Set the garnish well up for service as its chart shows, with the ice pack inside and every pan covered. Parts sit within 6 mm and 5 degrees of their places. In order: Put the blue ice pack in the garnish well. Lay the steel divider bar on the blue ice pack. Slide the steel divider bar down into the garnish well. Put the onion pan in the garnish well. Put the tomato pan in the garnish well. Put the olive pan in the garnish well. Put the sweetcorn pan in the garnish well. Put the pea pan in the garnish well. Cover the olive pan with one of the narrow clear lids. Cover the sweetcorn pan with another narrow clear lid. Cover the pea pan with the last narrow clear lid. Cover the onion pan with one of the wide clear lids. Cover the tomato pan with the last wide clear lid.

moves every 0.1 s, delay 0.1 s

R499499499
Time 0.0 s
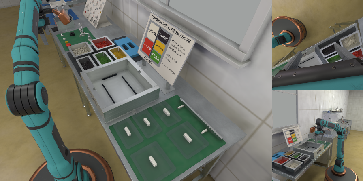C546 R372645486500600500477500597110

B499503500
B496512500
B493525499
B489537499
B486547499
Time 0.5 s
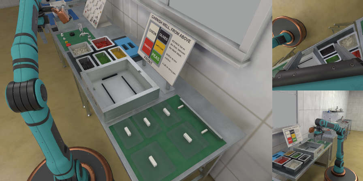C546 R368645492500600500478500597110

B484555499
B483560499
B482563499
B481563498
B482560498
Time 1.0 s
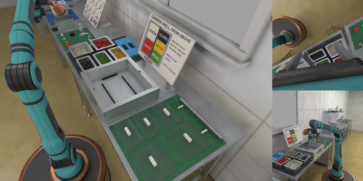C546 R354645520500600500478500598110

B484554499
R500498497 B487547499
B489537499
B493525500
B496513500
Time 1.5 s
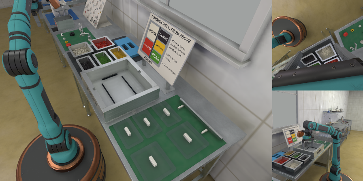C546 R341645544500600500478500598110

hold
hold
hold
hold
hold
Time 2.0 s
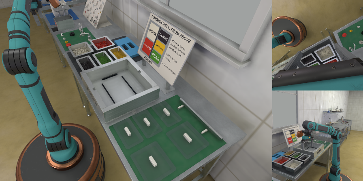C546 R341645545500600500478500598110

hold
R509502502500503500460
R521507505500506500460
R538513511500510500460
R550517514500513500461
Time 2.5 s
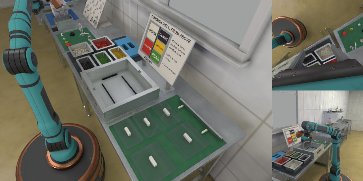C546 R345646546500600500482500598076

R559520517500515499500
R562521517500516499500
R564522518500516499500
R564522518501516499500
R564522518501517499500
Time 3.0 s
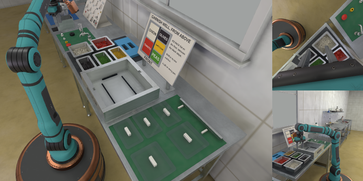C546 R372656555499600500506500600048

R564522518500517499500
R564522518500517499500
R565522519500516499500
R565521518500516499500
R564521518500517499500
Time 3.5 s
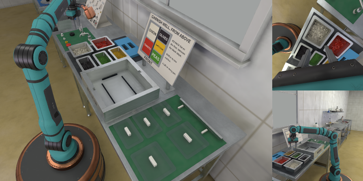C546 R397665562500600500528500596048

R564522518500517499500
R564522518501517499500
R564522519501516499500
R564522519500516499500
R564522518500517499500
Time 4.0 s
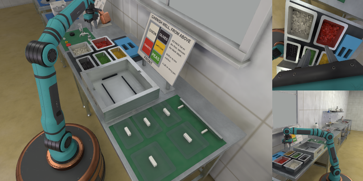C546 R424675570500600500550500587048

R564522519500517499500
R564522518500517500500
R564521518500516500500
R564522518500516500500
R564522518500517499500
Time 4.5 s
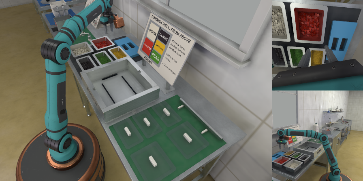C546 R451684579499600499570501572048

R562525518500516499500
R560529517501516499500
R552535515501513499500
R543541512500511499500
R531548509500508499500
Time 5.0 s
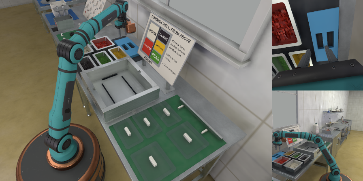C546 R478699587500600500584500554048

R521552505500506500500
R512547502
R505537500
R501521500
R500509499
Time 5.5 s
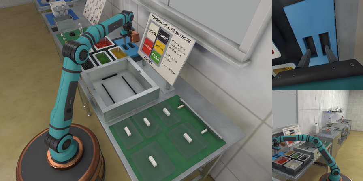C546 R483717589499600500587501549048

hold
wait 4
R498497499
R498497498
R498496498
hold
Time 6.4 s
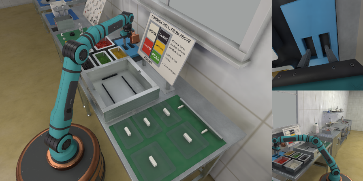C546 R483718589500600500587500549048

R499498499
hold
hold
R499507499
R500515499
R500522499
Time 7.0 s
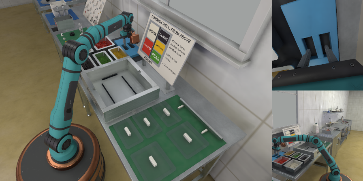C546 R483719588500600500587500549048

R500521500
R500515499
hold
hold
hold
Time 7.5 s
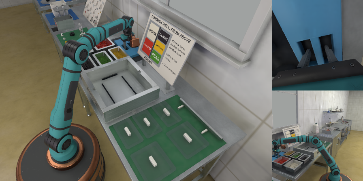C546 R483726589500600500587500549048

hold
R499498499500500499460
R499498499500500499460
R499498499500500500467
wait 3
R499487499
R499474499
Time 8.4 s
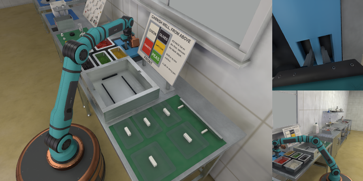C546 R483726589500600500587500549024

R499454499
R499439498
R496432496
R493435493
R487445488
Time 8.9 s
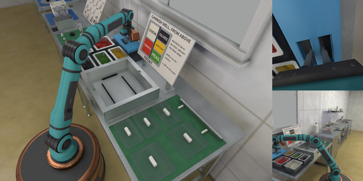C546 R483707588500600499587500549024

R480456481
R469470472
R460479464
R453488458
R450492454
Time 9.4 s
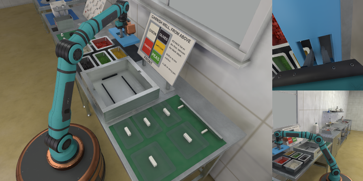C546 R474694580500600500587500549024

R450495450
R452495447
R458495442
R465495438
R475496434
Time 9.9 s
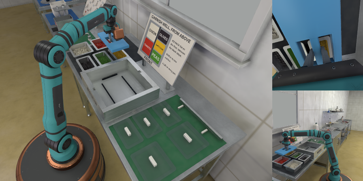C546 R454693560500600500587500549024

R483496431
R493496429
R501495429
R508495429
R514496430
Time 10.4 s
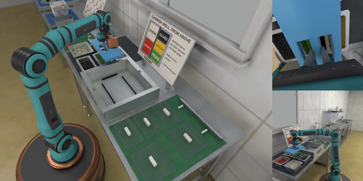C546 R448693528500600500587500549024

R519496430
R522496431
R523496432
R524495432500500499500
R524495432
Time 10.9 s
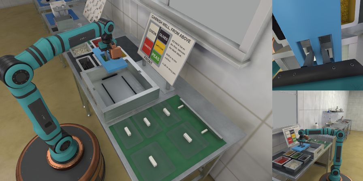C546 R455693503499600500587500549024

R525495432
R525496433
R524497434499500500500
R521502442
R517508451
